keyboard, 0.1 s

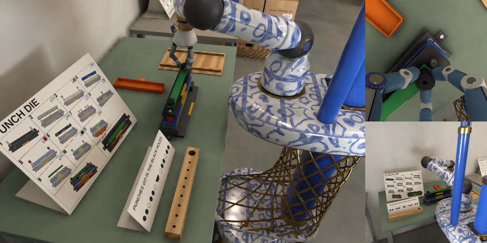R 8 574 997, -2 100 -2, 100 2 3, 21, tips 0 -18 145, 14 9 146, -17 10 146. Base. Camera 1530, 0 66 75, 100 0 0

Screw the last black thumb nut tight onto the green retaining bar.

> d1 s1 e12 x15
